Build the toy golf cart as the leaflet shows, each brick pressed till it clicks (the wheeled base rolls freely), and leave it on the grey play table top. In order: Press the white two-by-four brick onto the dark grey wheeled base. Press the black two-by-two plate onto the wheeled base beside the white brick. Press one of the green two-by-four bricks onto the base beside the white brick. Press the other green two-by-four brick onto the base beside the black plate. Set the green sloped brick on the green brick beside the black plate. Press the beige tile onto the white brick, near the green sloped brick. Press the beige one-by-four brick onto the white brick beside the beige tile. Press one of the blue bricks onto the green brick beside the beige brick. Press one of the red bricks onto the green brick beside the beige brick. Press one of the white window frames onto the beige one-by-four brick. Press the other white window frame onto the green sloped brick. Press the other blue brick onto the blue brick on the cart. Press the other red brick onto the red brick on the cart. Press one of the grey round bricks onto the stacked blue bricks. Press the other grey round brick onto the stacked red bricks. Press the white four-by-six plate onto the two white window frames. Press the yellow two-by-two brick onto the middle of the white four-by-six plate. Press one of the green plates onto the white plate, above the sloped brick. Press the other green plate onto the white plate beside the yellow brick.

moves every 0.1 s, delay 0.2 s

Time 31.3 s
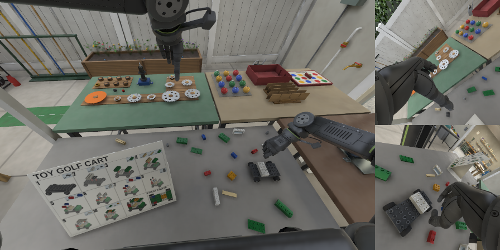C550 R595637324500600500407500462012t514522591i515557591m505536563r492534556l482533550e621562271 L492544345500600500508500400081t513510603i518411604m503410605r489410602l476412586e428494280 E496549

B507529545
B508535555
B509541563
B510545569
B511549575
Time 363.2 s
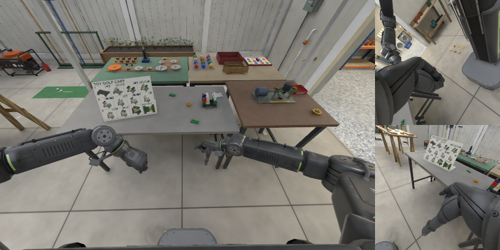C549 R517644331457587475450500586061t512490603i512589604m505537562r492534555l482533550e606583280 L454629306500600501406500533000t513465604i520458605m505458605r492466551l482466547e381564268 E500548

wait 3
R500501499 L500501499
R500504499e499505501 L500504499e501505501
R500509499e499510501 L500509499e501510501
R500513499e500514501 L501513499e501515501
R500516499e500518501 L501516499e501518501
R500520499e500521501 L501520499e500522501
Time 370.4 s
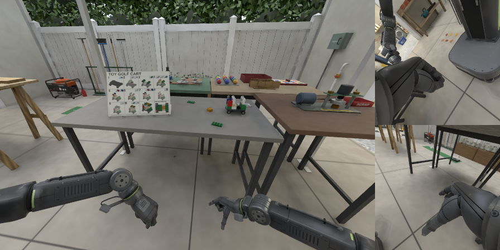C531 R532651324454587482463500593061t512490603i512589604m505537562r492534555l482533550e612590261 L465637309500600500412500547000t513465604i520458605m505458605r492466551l482466547e388570282 E508530

R500526499e499525500 L500526500e501525501
R500529499e498527501 L500529499e501527501
R500529500e499527501 L500529499e501527501
R500527500e499527501 L500527499e501527501
R500525500e500526500 L500525499e500527500
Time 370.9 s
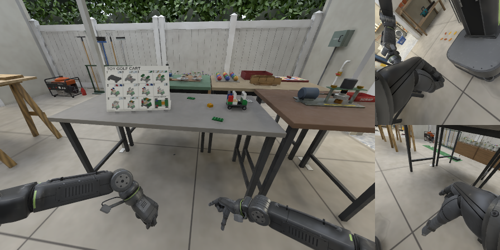C531 R532652324454587482463500593061t512490603i512589604m505537562r492534555l482533550e612590261 L465638309500600500412500547000t513465604i520458605m505458605r492466551l482466547e388571282 E508530

R500525499e500526500 L500525499e500526500
R500526499e500526500 L500526499e501527501
R501525499e500526500 L500525500e501526501
R501525500e500526500 L500525500e501526501
R500524500e500526500 L500524500e500526500
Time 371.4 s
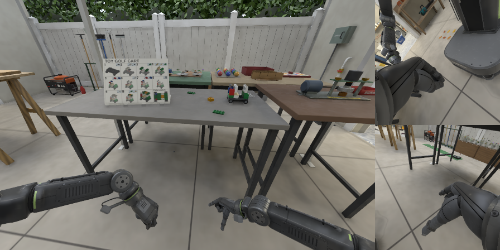C531 R532652324454587482463500593061t512490603i512589604m505537562r492534555l482533550e612591261 L465638309500600500412500547000t513465604i520458605m505458605r492466551l482466547e388572282 E508530

R500526499e499526501 L500525499e500526500
R500525499e500525501 L500524499e500526500
R500525499e500526501 L500525499e500526501
R500526500e500527500 L500527500e501527501
R500526500e499527500 L500527500e501527501
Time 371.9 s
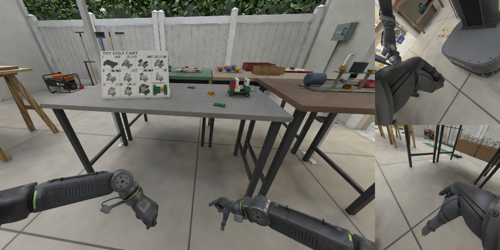C531 R532652324454587482463500593061t512490603i512589604m505537562r492534555l482533550e612591261 L465638309500600501412500547000t513465604i520458605m505458605r492466551l482466547e388572282 E508530

R500525500e499526500 L500525499e501526501
R500524499e500525500 L500523499e500525500
R500525499e500525501 L500524499e500526500
R500525499e500526501 L500525500e500526501
R500525500e500527500 L500526500e500527501
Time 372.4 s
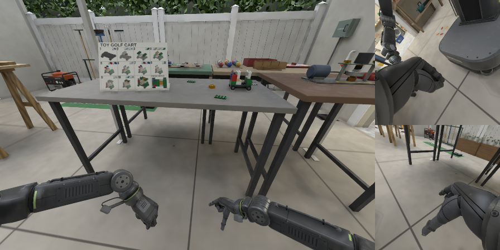C531 R532652324454587482463500593061t512490603i512589604m505537562r492534555l482533550e612590261 L465638309500600501412500547000t513465604i520458605m505458605r492466551l482466547e388571282 E508530

R500523500e500526500 L501523500e500526500
R500519500e501523500 L501519499e500524500
R500514499e501517500 L500514499e500518500
hold
hold
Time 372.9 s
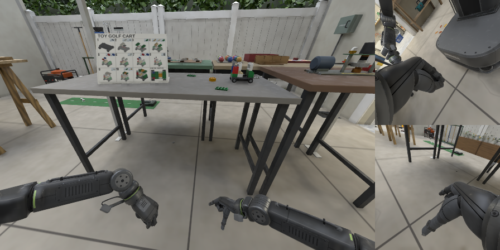C531 R532651324454587482463500593061t512490603i512589604m505537562r492534555l482533550e612590261 L465637309500600501412500547000t513465604i520458605m505458605r492466551l482466547e388571282 E508530

hold
hold
R500502500 L500502500
R500506500e500507501 L500506500e501507501
R500512499e500513501 L500512499e500513501
R500518499e500520500 L501518499e500520500
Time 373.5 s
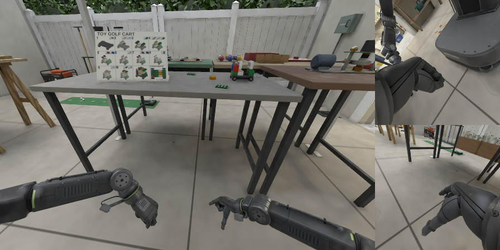C531 R532651324454587482463500593061t512490603i512589604m505537562r492534555l482533550e612591261 L465637309500600501412500547000t513465604i520458605m505458605r492466551l482466547e388571282 E508530

R500523500e499523500 L500523499e501524500
R500528500e498526500 L500528500e501526501
R500529500e498527501 L500529500e501527501
R500529499e499527500 L500529500e501527501
R500527499e499526500 L500527499e501526501
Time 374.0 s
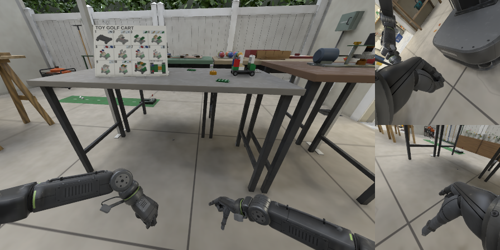C531 R532652324454587482463500593061t512490603i512589604m505537562r492534555l482533550e612591261 L465638309500600500412500547000t513465604i520458605m505458605r492466551l482466547e388572282 E508530

R500525499e500525500 L500524499e500525501
R500524500e500526500 L500524500e500525500
R500525500e500526501 L500525500e500526500
R500526500e499527500 L500527500e501527500
R500524500e500525500 L500524499e500525500
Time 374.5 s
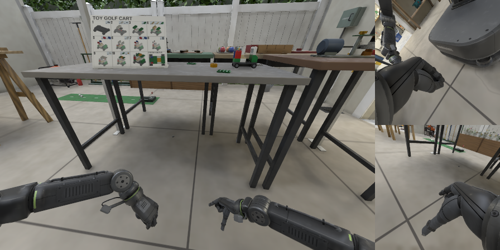C531 R532652324454587482463500593061t512490603i512589604m505537562r492534555l482533550e612591261 L465638309500600501412500547000t513465604i520458605m505458605r492466551l482466547e388572282 E508530

R500524500e500525500 L500524500e500525500
R500523500e500525501 L500523500e500525500
R500525500e500526500 L500525500e500526501
R500525500e500526500 L500525499e500526500
R500526499e500526500 L500526499e500526500
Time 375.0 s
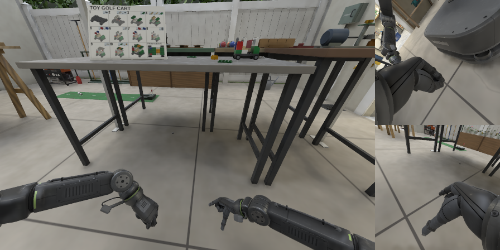C531 R532652324454587482463500593061t512490603i512589604m505537562r492534555l482533550e612591261 L465638309500600501412500547000t513465604i520458605m505458605r492466551l482466547e388572282 E508530

R500525499e500526500 L500525500e500526500
R500526499e500526500 L500526500e501527501
R500524500e500526500 L500525500e500526501
R500525500e500526501 L500525499e500527500
R500526500e500527500 L500526500e500528500
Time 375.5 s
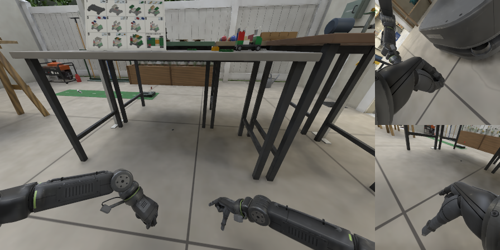C531 R532652324454587482463500593061t512490603i512589604m505537562r492534555l482533550e612591261 L465638309500600500412500547000t513465604i520458605m505458605r492466551l482466547e388572282 E508530

R500527500e500527500 L500526500e500528500
R500524500e500526500 L500524500e500526500
R500518500e501523500 L500518500e499522500
R500512500e501516500 L500512500e500516500
hold
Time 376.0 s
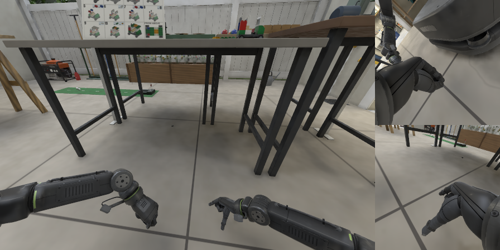C531 R532651324454587482463500593061t512490603i512589604m505537562r492534555l482533550e612590261 L465637309500600501412500547000t513465604i520458605m505458605r492466551l482466547e388570282 E508530

hold
hold
hold
B504500503
B510501509
B518501515
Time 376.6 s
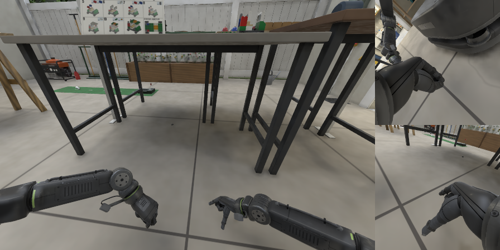C531 R532651324454587482463500593061t512490603i512589604m505537562r492534555l482533550e612590262 L465636309500600501412500547000t513465604i520458605m505458605r492466551l482466547e388571282 E508530

B524502520
B531502526
B537503532
B543504537
B548505541
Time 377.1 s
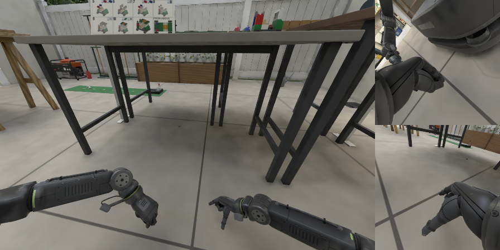C531 R532651324454587482463500593061t512490603i512589604m505537562r492534555l482533550e613590258 L465636309500600501412500547000t513465604i520458605m505458605r492466551l482466547e389571281 E508530

B554505546
B559506550
B563507553
B566507556
B569507559
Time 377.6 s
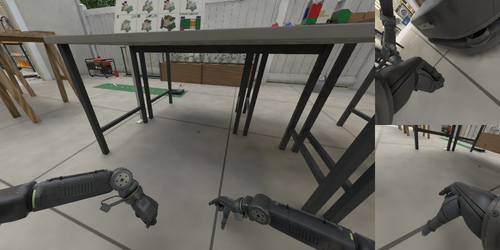C531 R532651324454587482463500593061t512490603i512589604m505537562r492534555l482533550e613590256 L465636309500600501412500547000t513465604i520458605m505458605r492466551l482466547e389571281 E508530

B571508561
B573509563
B574509564
B575509564
B575509564
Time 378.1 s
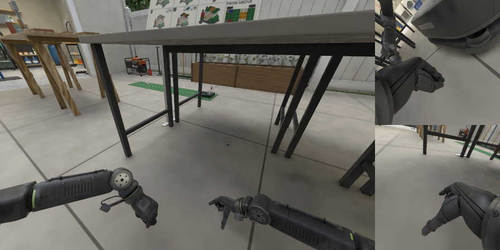C531 R532651324454587482463500593061t512490603i512589604m505537562r492534555l482533550e612590261 L465636309500600501412500547000t513465604i520458605m505458605r492466551l482466547e388571282 E508530

B574508563
B572508562
B570508560
B568508558
B565507555
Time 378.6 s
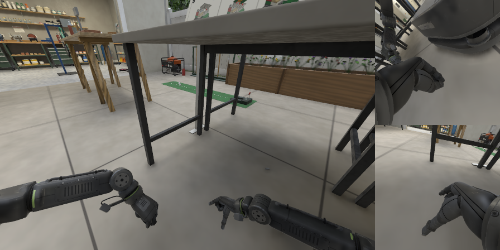C531 R532651324454587482463500593061t512490603i512589604m505537562r492534555l482533550e612590261 L465636309500600501412500547000t513465604i520458605m505458605r492466551l482466547e388571282 E508530

B560506552
B556505548
B551505544
B546504539
B540504534
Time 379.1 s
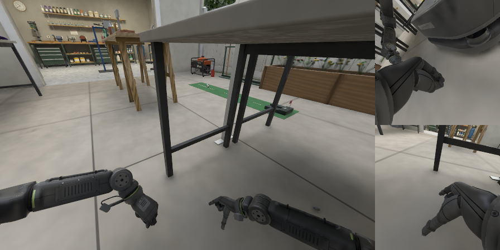C531 R532651324454587482463500593061t512490603i512589604m505537562r492534555l482533550e612590261 L465636309500600500412500547000t513465604i520458605m505458605r492466551l482466547e388571282 E508530

B533503528
B527502523
B520501518
B514501512
B507501506
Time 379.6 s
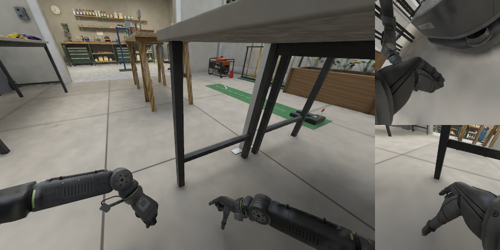C531 R532651324454587482463500593061t512490603i512589604m505537562r492534555l482533550e612590261 L465636309500600500412500547000t513465604i520458605m505458605r492466551l482466547e388571282 E508530

hold
hold
hold
hold
E496501
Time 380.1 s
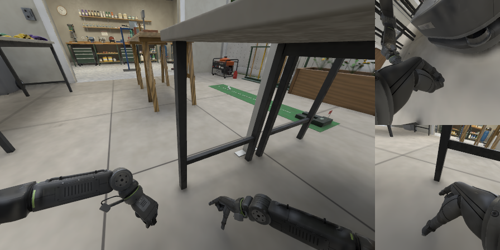C531 R532651324454587482463500593061t512490603i512589604m505537562r492534555l482533550e612590261 L465636309500600501412500547000t513465604i520458605m505458605r492466551l482466547e388571282 E508530

E478502
E448505
E414508
E384511
E367513
E364513
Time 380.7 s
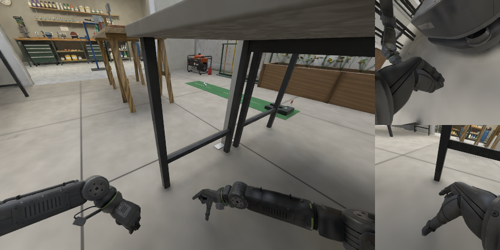C532 R502650329461587469438500578061t512490603i512589604m505537562r492534555l482533550e597590292 L443636295500600501402500519000t513465604i520458605m505458605r492466551l482466547e377571247 E491532

E378511
E405509
E441505
hold
hold
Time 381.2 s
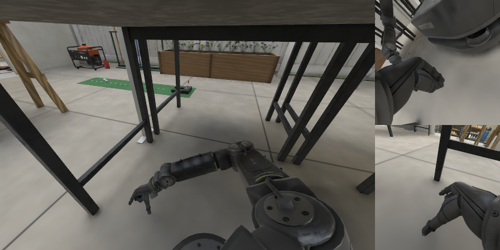C535 R443649311486587452404500528061t512490603i512589604m505537562r492534555l482533550e542589336 L414634250500600500409500459000t513465604i520458605m505458605r492466551l482466547e388569172 E456535

hold
hold
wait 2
R514498510502505500500t500504501i500498501
R527497520504510499500t500510501i500492501
R539496528505515498500t500513501i500489501
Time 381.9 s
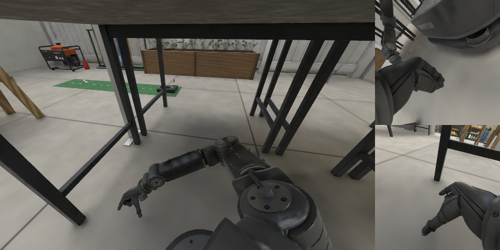C536 R444649312486587453404500529058t512492604i512587604m505537562r492534555l482533550e541588337 L414634248500600500410500457000t513465604i520458605m505458605r492466551l482466547e389569170 E455535

R542495531505517498500i500488500
R544495532505517498500i500489500
R545495533505517497500t500503498i500494500
R545495532505517497500t500503498i500496500
R545495532505517496500t500498500i500496500
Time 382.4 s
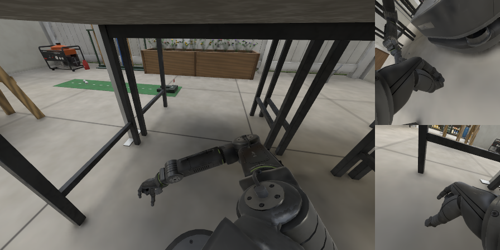C536 R462647326478591465414500552036t512505605i512571605m505537562r492534555l482533550e560583335 L413634248500600501410500457000t513465604i520458605m505458605r492466551l482466547e389569170 E455535

R544495532505517496500t501506501i501490500m500500499r500500499l500500499
R544495532505517496500t501500500i500499500m500500501r499500500l500500501
R544496533505518496500t500508500i500496500m500500499l500500499
R545496532505518495500t500501499i500505500m500500501r500500501l500500501
R544496533504518495500
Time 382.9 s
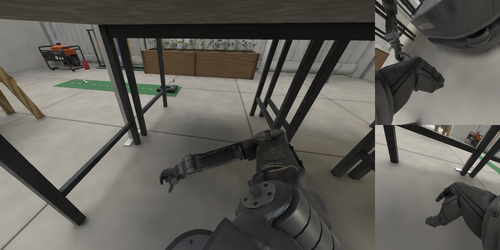C536 R479645339476594476429500570030t513508605i513565605m505537562r491533555l482533550e575574331 L413634248500600500410500457000t513465604i520458605m505458605r492466551l482466547e389569170 E455535

R544497532504517495500
R544498533504517495500t500499500
R544500532503517495500
R544502533503517494500
R543504533503517494500
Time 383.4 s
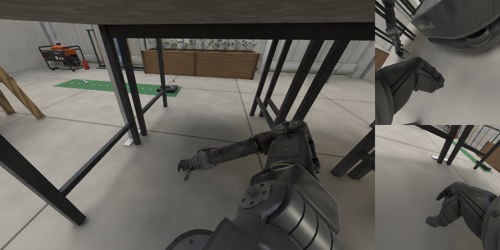C536 R500645355479597488452500588032t513509604i513569605m505537563r492533556l482533550e583563327 L413634248500600500410500457000t513465604i520458605m505458605r492466551l482466547e389569170 E455535

R544505533503517494500
R544505532503518494500
R543505532502518494500
R543505533502518494500
R543505533501517494500
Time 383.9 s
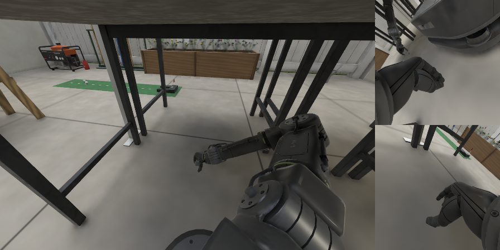C536 R517647368484599496474500597032t513509604i513569605m505537563r492533556l482533550e586558325 L413634248500600500410500457000t513465604i520458605m505458605r492466551l482466547e389569170 E455535

R544505533501517493500
R544505533501517493500
R543505533501517493500
R542504532500517494500
R539504530500516494500
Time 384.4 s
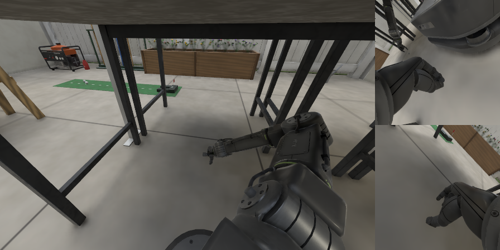C536 R538650384494600500502500600032t513509604i513569605m505537563r492533556l482533550e586557325 L413634248500600500410500457000t513465604i520458605m505458605r492466551l482466547e389569170 E455535

R533503526500514495500
R526503520500511496500
R516501512
hold
R502499502501501499500
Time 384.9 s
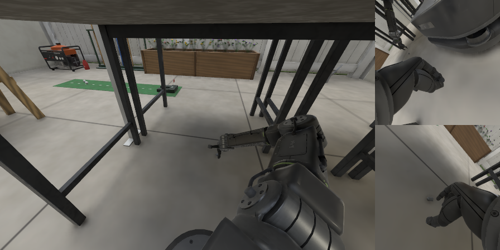C536 R551651394499600500519501598032t513509604i513569605m505537563r492533556l482533550e585560326 L413634248500600500410500457000t513465604i520458605m505458605r492466551l482466547e389569170 E455535

hold
hold
R500501503499497496500t500503500i500497500
R500503506498493492500
R499505508498491488500t500509500i500492500m500500498r500500498l500500499
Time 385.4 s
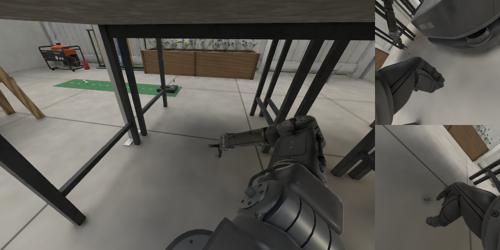C536 R551651394501600500519500598031t513509604i513569605m505537563r492533556l482533550e585560326 L413634248500600500410500457000t513465604i520458605m505458605r492466551l482466547e389569170 E455535

R499505509499490487500t500503500i500497500m500500499r500500499
R499505509499490487500t500506499i500494499
R500505509499490487500t500499500i500501500m500500501r500500501
R499505509500490487500
R499505508500490487500e489510506
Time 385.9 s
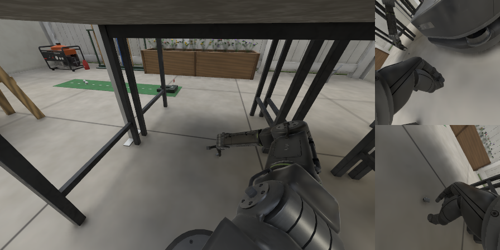C536 R551654398520598499504500600020t513516604i513562605m505537562r492533555l482533550e581566328 L413634248500600500410500457000t513465604i520458605m505458605r492466551l482466547e389569170 E455535

R499505508501490487500
R500505509501491487500
R500506508502491487500
R500505508502490487500
R499505508502490487500
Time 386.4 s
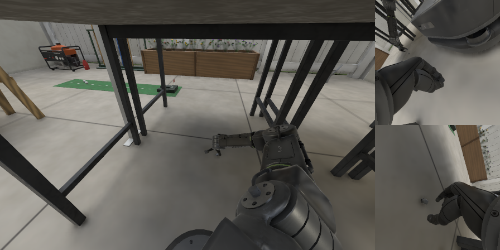C536 R552657402538592504490500600024t513514604i513564605m505537562r492533556l482533550e577571330 L413635248500600500410500457000t513465604i520458605m505458605r492466551l482466547e389569170 E455535

R500505508502490487500
R500506508503490488500
R500506508503490488500
R500506508504490488500
R500506508504491487500
